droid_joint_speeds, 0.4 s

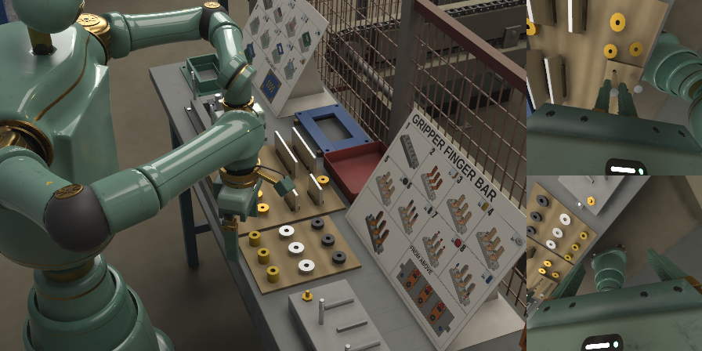R joints 121 49 -105 104 -109 109 -152, 472 -246 219, -1 -1 -100, -17 -98 1, 110. L joints 90 40 -87 116 119 -110 47, 420 144 103, 1 0 -100, -91 -41 -1, 15. Torso joints 331. Base. Camera 607 -1144 1041, -8 79 -61, 100 9 -2

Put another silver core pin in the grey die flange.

[0.00, 0.00, 0.00, 0.00, 0.00, 0.00, 0.00, 0.00, 0.41, 0.41, 0.12, 0.25, 0.63, -0.29, 0.01, 1.00, 0.000, 0.000, 0.000, 0.000]
